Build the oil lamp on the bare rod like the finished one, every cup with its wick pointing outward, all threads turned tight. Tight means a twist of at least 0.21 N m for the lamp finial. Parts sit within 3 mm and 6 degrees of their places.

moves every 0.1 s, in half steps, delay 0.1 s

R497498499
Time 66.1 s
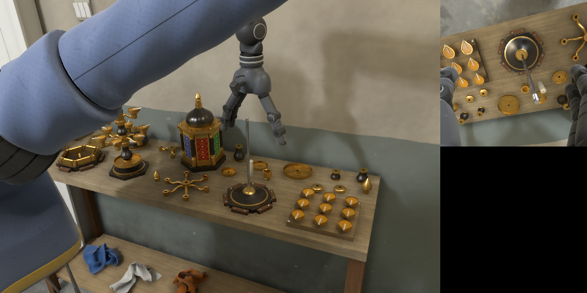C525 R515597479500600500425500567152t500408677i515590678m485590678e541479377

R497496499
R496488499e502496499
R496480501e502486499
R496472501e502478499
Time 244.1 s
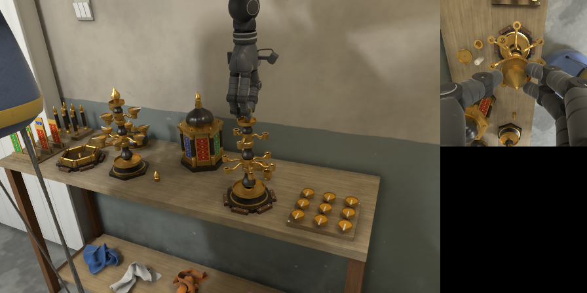C525 R512584486500600500461500408029t500473676i515526678m485525678e551441403

R496496499500400500500e492480509
R494498500500400500500
R494496500500400500500e492480509
R494496500500398500500
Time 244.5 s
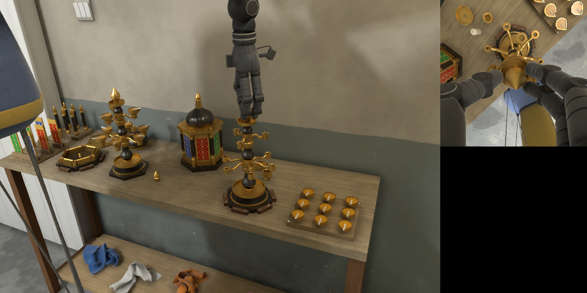C525 R511584486500600500524500403029t500473676i515526678m485525678e550437405

R495496497500400500500e491480511
R495498497500400500500
R497496497500400500500
R497498497500402500500
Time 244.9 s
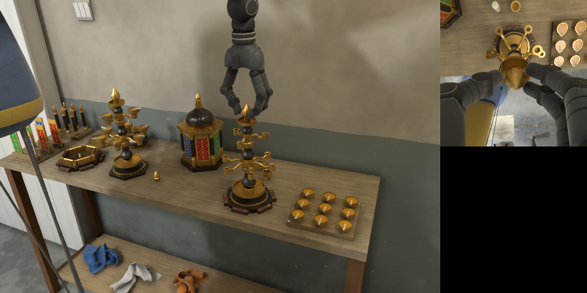C525 R511584486500600500588500453029t500473676i515526678m485525678e548431408

R497498497500414500500e504512494
R496496499500430500500t500503500i500498500m500497500e519544475
R497498499500458500500t500504500i500496500m500495500e519546475
Rt500504500
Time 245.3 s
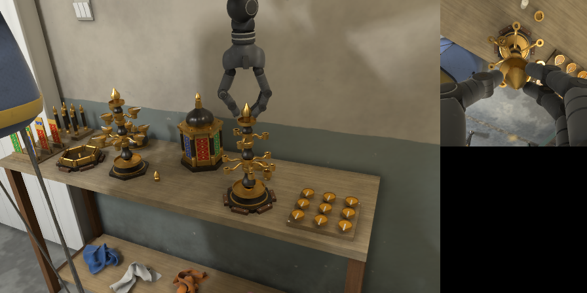C525 R511584486500600500600500509027t500475676i515525678m485524678e548433406

Rt500504500i500496500m500495500
Rt500499500i500496500m500495500
Rm500501500
Rt500503499i500499500m500497499
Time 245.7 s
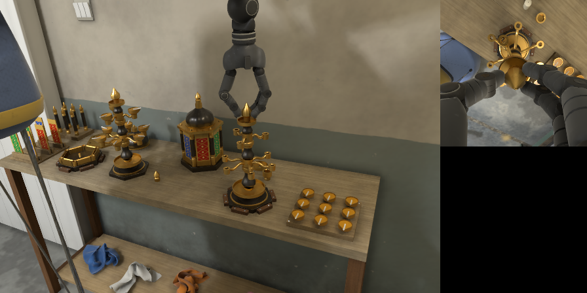C525 R511584486500600500599500512022t500476677i515521678m485521679e549435405

Rt500513496i500493497m500490496
Rt500520492i500487495m500484494
Rt500516494i500489496m500486495
R497496499500502500500
R497496499500522500500e514540480
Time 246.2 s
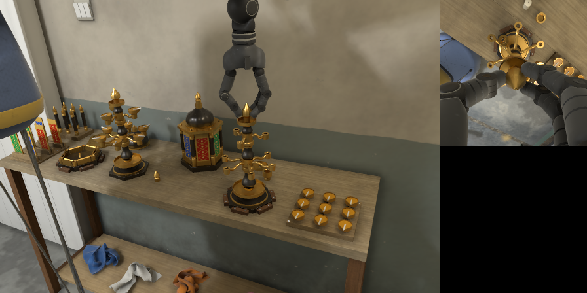C525 R511584486500600500599500512018t500479676i515519677m485520678e549436405

R498496501499550498500
R498496501500574500500t500516494i500489496m500485495
R498496501500592500500t500518492i500487495m500484494
R498496501500600500500t500520491i500485494m500482493
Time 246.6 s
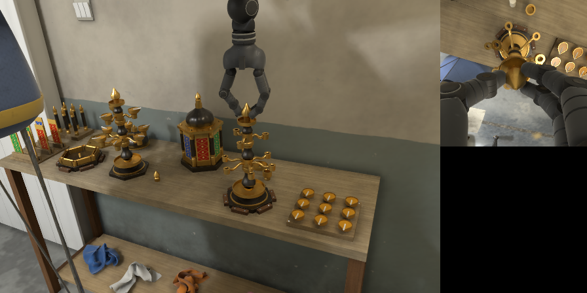C525 R511584486500600500596500472018t500479676i515519677m485520678e552442403

R498496501499602498500t500521491m500481493
R498496501499602498500e507522489
R498496501502600499500
R498496501502602499500
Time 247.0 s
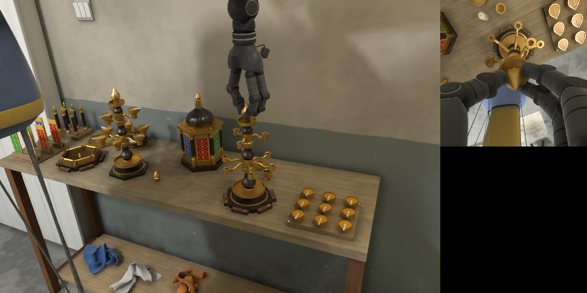C525 R511584486500600500552500415017t500479676i515519677m485520678e553447401

R498496501500602500500e506524492
R497496499500600500500
R498496501500602500500e504518492
R497496499500602500500
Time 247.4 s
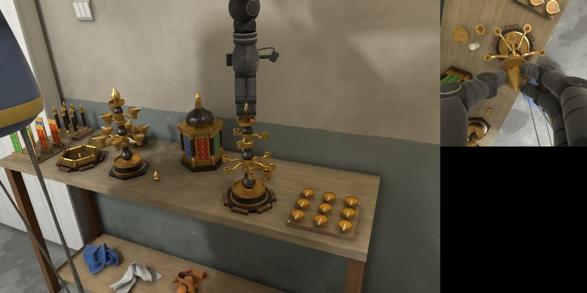C525 R512584486500600500480500402017t500479676i515519677m485520678e554452398

R497496499500600500500
R497496499499598498500e501506497
R497496499499594498500e500496500
R496496499500594500500
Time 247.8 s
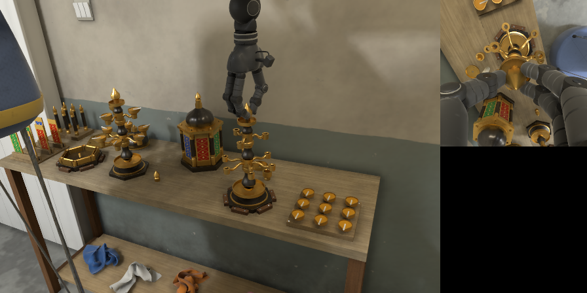C525 R512584486500600500421500439017t500479676i515519677m485520678e555455397

R497496499502598499500e504516486
R497496499502600499500
R497496499500600500500
R497496499500602500500e503520495
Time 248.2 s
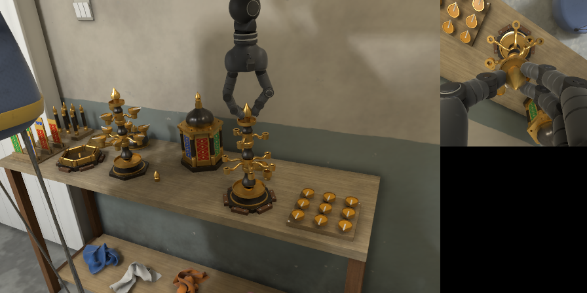C525 R512584486500600501400500506017t500479676i515519677m485520678e555456396

R496496499500600500500
R496498499500596500500
R496496499500594500500e502516493
R496496499500596500500
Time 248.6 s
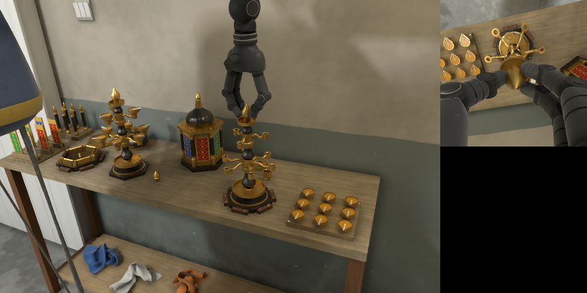C525 R512584485500600500429500571017t500479676i515519677m485520678e556461394

R496498499500596500500
R496496499500596500500e501518491
R496496499499596498500
R496496501499596498500e501516497
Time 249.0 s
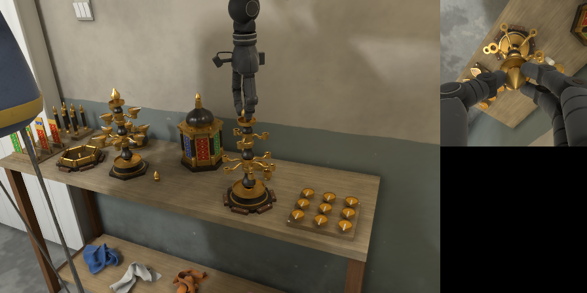C525 R511584485500600500492500600017t500479676i515519677m485520678e556464393

R496498501500594500500
R496498501500590500500e501502497
R498496501500580500500e498466507
R498498501500562500500e497460509
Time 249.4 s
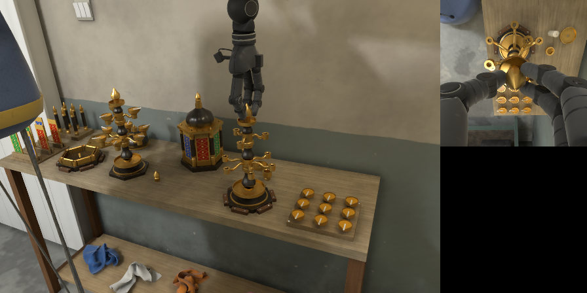C525 R511584485500600500556500583017t500479676i515519677m485520678e556466393

R497498499500532500500
R497496499
Rt500519492i500488496m500483494
R497496499500500500500t500521491i500486495m500482493
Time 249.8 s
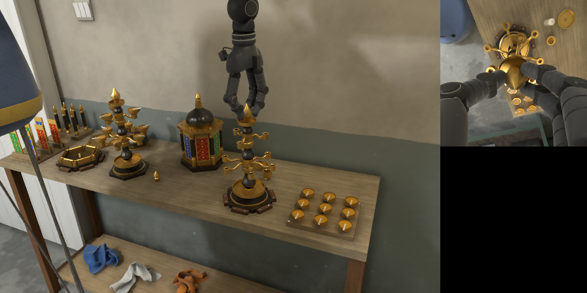C525 R511584486500600500572500569017t500479676i515519677m485520678e556461395

hold
Rt500514495i500491497m500488496
Rt500503499i500498499m500497499
Rt500499500i500501500m500501500
Rt500498500i500502500m500502500
R497498499t500497500i500503500m500503500
hold
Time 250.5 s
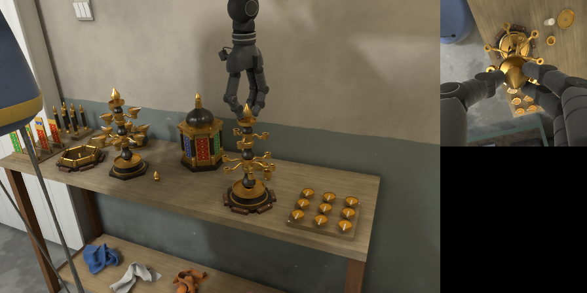C525 R511584485500600500572500569022t500477676i515521677m485522678e556460395

Ri500502500m500502500
hold
R496496499502492499500t500499500i500501500m500502500
R497496499502470499500i500502500
R497498499499444498500t500499500
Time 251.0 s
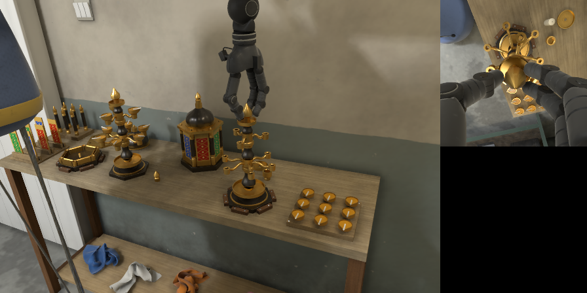C525 R511584485500600500571500571027t500475676i515524677m485524678e556460395

R500498500499420498500t500499500e496486508
R498496501500408500500
R500496500498400501500
R500496500500398500500e498484501
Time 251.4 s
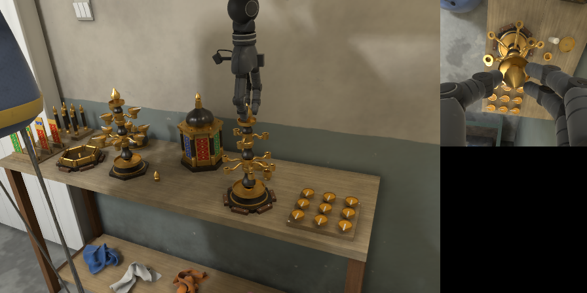C525 R511585485500600500526500597029t500474676i515525677m485525678e555458395

R498498501500398500500
R497496499500400500500e497484503
R498496501500400500500
R499496503499400498500e496480508
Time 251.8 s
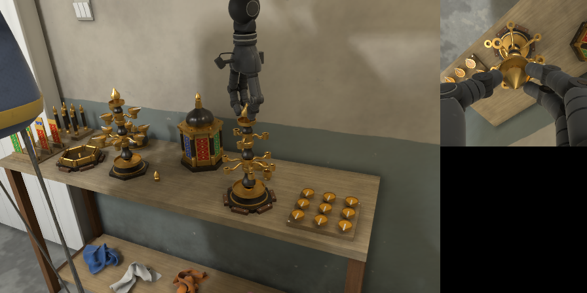C525 R512584485500600500454500589029t500473676i515525677m485526678e555454396

R499498503499400498500
R497498503500400500500
R498496501500400500500e497482503
R498496501500400500500
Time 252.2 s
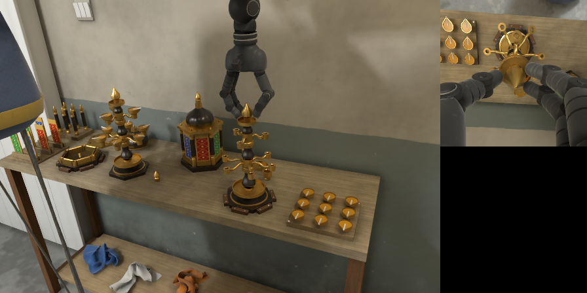C525 R512584486500600500406500535029t500473676i515525677m485526678e554451398

R496496501500400500500
R496498501499400498500e495484510
R496498501499398498500
R495498504500400500500e494480513
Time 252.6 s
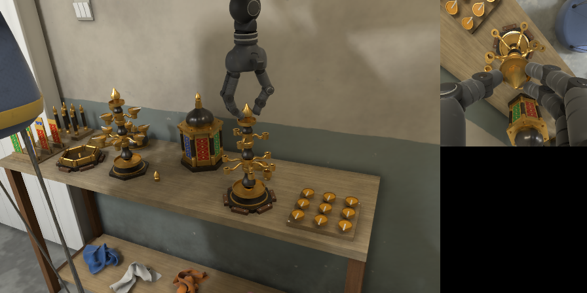C525 R512584486500600500408500462029t500473676i515525677m485526678e553446400

R494498502500400500500
R494496502500400500500
R494498500500398500500e493484511
R496496499500400500500
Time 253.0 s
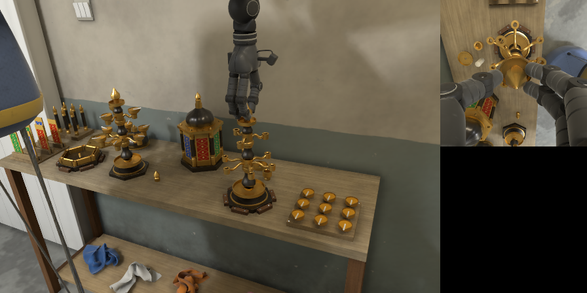C525 R512585486500600500457500410029t500473676i515525677m485526678e551442403

R496496499500398500500e492478509
R496496499500398500500
R494496500500400500500e491480511
R493496498500400500500
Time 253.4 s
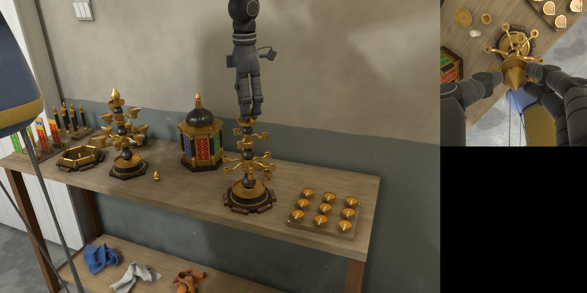C525 R511585486500600500529500404029t500473676i515525677m485526678e550437405

R495498497500402500500e491480511
R497498497500400500500
R497496499500400500500
R495496497500406500500
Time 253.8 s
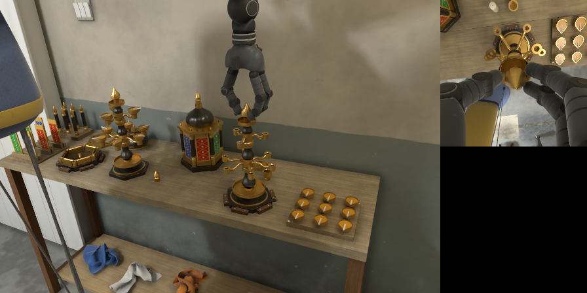C525 R511584486500600500586500449029t500473676i515525677m485526678e547431408

R495496497500420500500e510522486
R497498499500440500500t500505500i500496500m500494499e523550469
R499500498500468500500e521546474
Ri500496501m500495500
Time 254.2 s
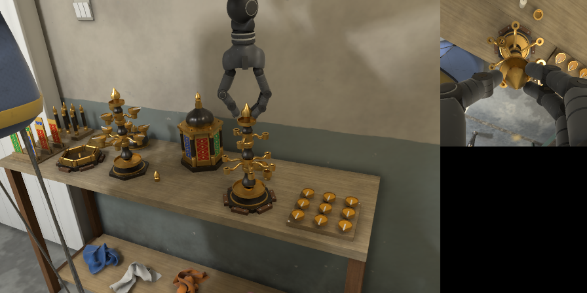C525 R511584486500600500600500506027t500474676i515525677m485525678e549434406

Rt500499500i500496500m500499500
R496496499499500498500i500496500m500501500
R496496499i500495500
Rt500507498i500496498m500495498
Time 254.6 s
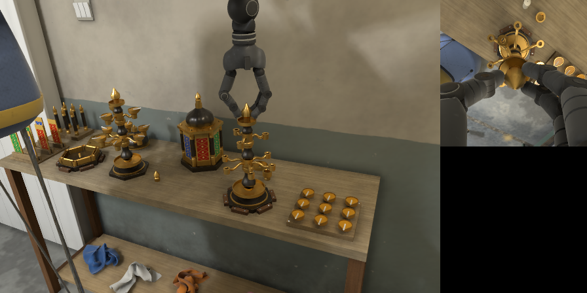C525 R511584486500600500599500510023t500476677i515520678m485522678e550436405

Rt500513496i500491497m500489497
Rt500517494i500487495m500485496
Rt500515494i500488495m500487496
R496498499500508500500t500516494i500488496m500487496e507516489
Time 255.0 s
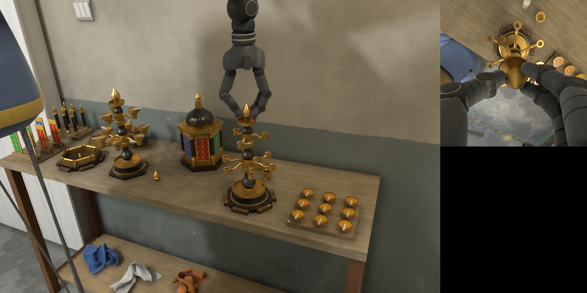C525 R511584486500600500599500510018t500479676i515519678m485520678e550436405

R496498501500532500500e516544478
R498496501500556500500t500516493i500487495m500486495
R498498501502578499500t500518492i500485494m500484494
R496498501502592499500t500521491i500483493m500482493
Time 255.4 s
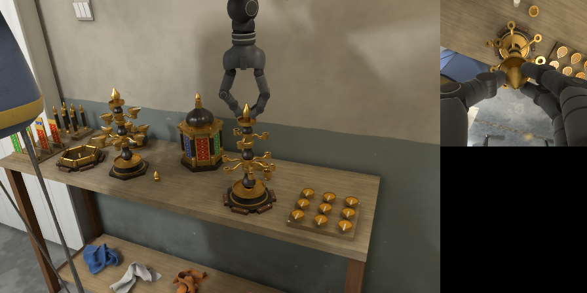C525 R511584486500600500598500482018t500479676i515519678m485520678e551442403

R497496503500598500500
R499496503500598500500t500522491e506522492
R498496501500598500500
R498496501500598500500
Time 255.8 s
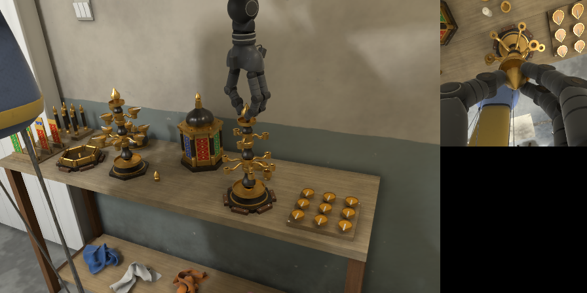C525 R511584486500600500562500422017t500479676i515519678m485520678e553447401

R498496501500596500500e505520490
R498498501502598499500
R498498501502598499500
R500496500500598500500e505522490
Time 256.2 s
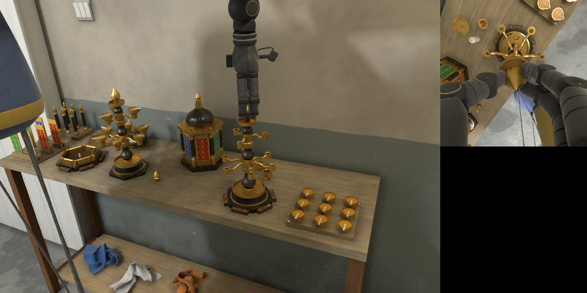C525 R512585486500600500496500400017t500479676i515519678m485520678e554451399

R500498500500596500500
R497498499499598498500e505518490
R497496499500596500500e501502496
R497496499500594500500
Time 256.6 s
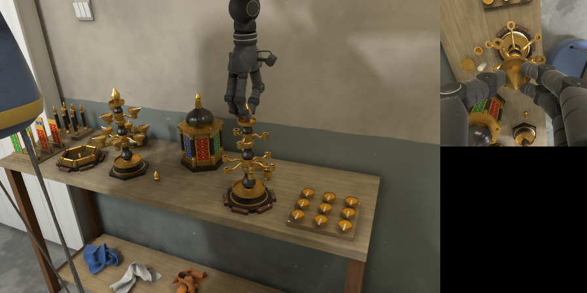C525 R512585486500600500432500427017t500479676i515519678m485520678e555455397

R497498499500594500500e503510495
R497496499500596500500
R497496499499598498500
R497496499499598498500e504520488
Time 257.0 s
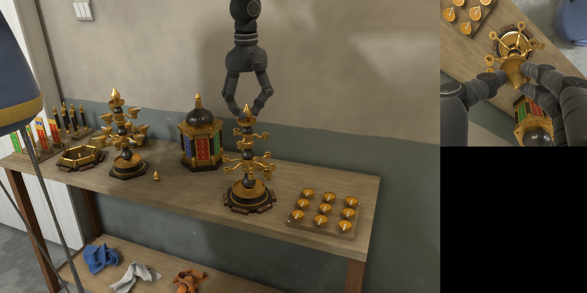C525 R512585486500600500401500488017t500479676i515519678m485520678e555456396

R497496499502598499500
R497496497502598499500e502514489
R497496497500598500500
R496496499500596500500
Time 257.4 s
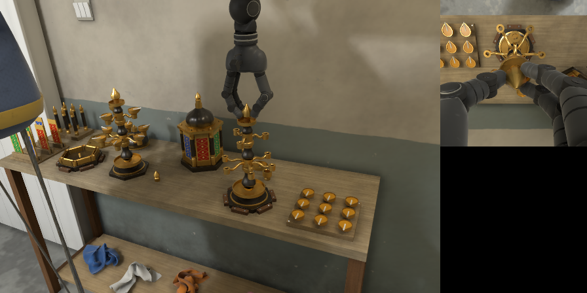C525 R512585485500600500417500556017t500479676i515519678m485520678e556459394

R496496499500598500500
R496496499500588500500e499502498
R496496499500578500500e499488503
R496496499499562498500
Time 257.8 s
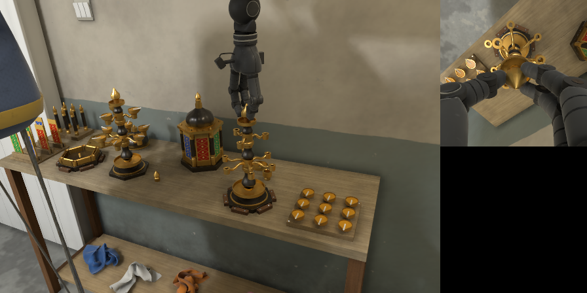C525 R512585485500600500468500595017t500479676i515519678m485520678e556462394

R496496501500550500500
R497496499500538500500
R497496499500530500500
R498496501500522500500
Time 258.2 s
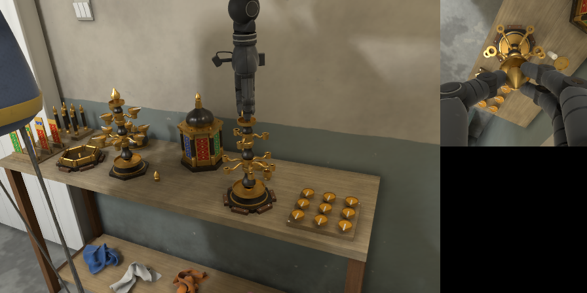C525 R511585485500600500501500600017t500480676i515519678m485520678e556462394

R498496501500516500500
hold
hold
R500496500499512498500i500486495m500481493e500494500
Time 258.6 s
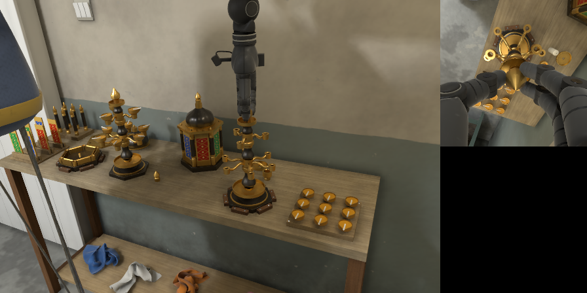C525 R511585485500600500510500600017t500479676i515517677m485520678e556463394

R500496500499520498500e500482500
R499496498500524500500e498474501
R499496498500526500500
R501496497500526500500
